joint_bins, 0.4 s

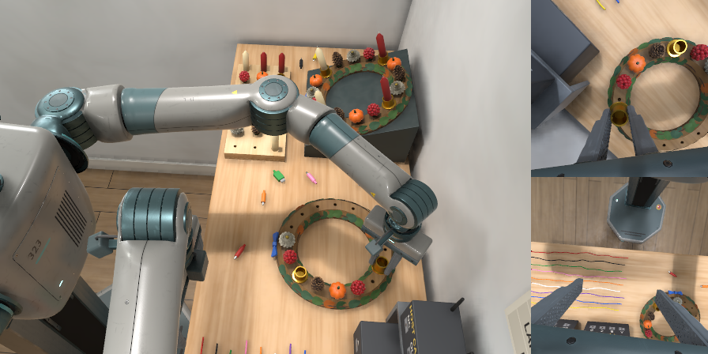R joints 114 30 -73 120 -57 103 -83, 412 -103 378, 0 0 -100, 0 100 0, 128. L joints 94 15 -96 56 -85 88 -80, 772 120 133, 0 0 -100, -85 52 0, 29. Torso joints 745. Base. Camera 578 -341 1091, -9 57 -82, 99 14 -1

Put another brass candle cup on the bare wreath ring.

128 128 128 129 128 128 128 255 118 127 120 127 126 114 128 0 129 128 128 128
